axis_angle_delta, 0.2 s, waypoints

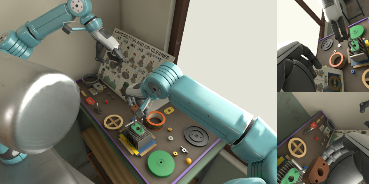R 454 -58 187, 16 -5 -99, 32 95 0, 51, tips 15 13 124, 21 79 125, 4 79 125. L 528 120 265, 0 0 -100, -19 98 0, 25, tips 16 -19 107, 17 -74 108, 6 -44 74. Base. Camera 86 -267 620, 66 38 -64, 53 -85 4

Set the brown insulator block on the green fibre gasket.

right position: 0.0 0.1 -0.4; rotation: 0.49 0.87 -0.01 0.2; gripper: 3.6; thumb: 0.1 2.1 -0.3; index: -0.1 -1.3 -0.2; middle: 0.0 -0.8 -0.1
left position: 0.0 0.0 0.0; gripper: 2.5; thumb: 0.0 0.0 0.0; index: 0.0 0.0 0.0; middle: 0.0 0.0 0.0
base: 0.0 0.0 0.0
